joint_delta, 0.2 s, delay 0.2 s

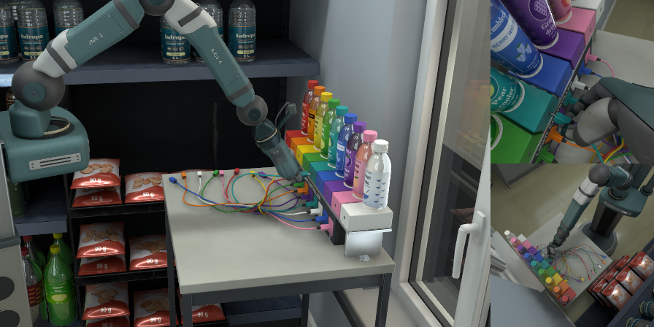R joints 20 47 101 3 103, 661 -188 107, 68 37 -63, -14 -78 -61, 1, tips 17 36 124, 17 58 125, 6 45 63. Torso joints 733. Base. Camera -174 -1384 752, 45 80 -39, 87 -48 1

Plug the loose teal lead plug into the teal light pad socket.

R500510477516490499t503516494i501484493m500500501 B500500500
